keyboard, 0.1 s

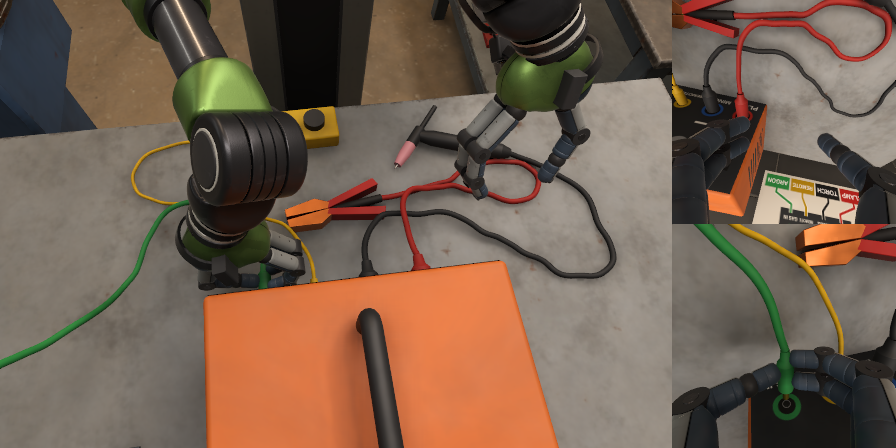R -70 560 160, 26 96 -12, 95 -24 18, 7, tips 0 -11 127, 12 13 130, -12 13 130. L 206 443 250, 0 90 -43, 97 10 21, 70, tips 0 44 145, 12 -43 145, -12 -43 145. Base. Camera 617, 3 92 39, 100 -3 0

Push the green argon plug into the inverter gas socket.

R> d1 s3 x7
